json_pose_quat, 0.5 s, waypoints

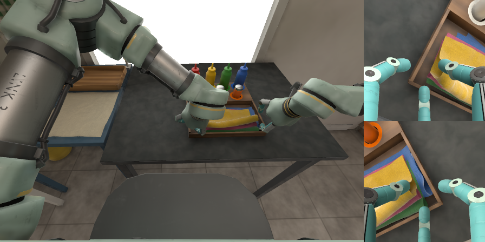R 473 -323 82, 50 -7 -86, -75 -52 -40, 48, tips 0 -32 146, 28 16 147, -27 16 147. L 463 -41 80, 50 8 -86, 78 -48 40, 48, tips 0 32 147, 28 -16 147, -28 -16 146. Base. Head 0 50. Camera 102 -3 511, 64 0 -77, 0 -100 0
{"right": {"position": [0.473, -0.323, 0.082], "rotation": [0.098, -0.837, 0.479, -0.245], "gripper": 0.048, "thumb": [0.000, -0.032, 0.146], "index": [0.028, 0.016, 0.147], "middle": [-0.027, 0.016, 0.147]}, "left": {"position": [0.463, -0.041, 0.080], "rotation": [0.097, 0.826, 0.500, 0.241], "gripper": 0.048, "thumb": [0.000, 0.032, 0.147], "index": [0.028, -0.016, 0.147], "middle": [-0.028, -0.016, 0.146]}, "base": [0.000, 0.000, 0.000], "head": [-0.001, 0.873]}

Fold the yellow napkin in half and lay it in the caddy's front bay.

{"right": {"position": [0.483, -0.308, 0.112], "rotation": [0.104, -0.812, 0.533, -0.213]}, "left": {"position": [0.474, -0.056, 0.110], "rotation": [0.102, 0.800, 0.553, 0.211], "index": [0.027, -0.016, 0.146]}, "base": [0.000, 0.000, 0.001]}
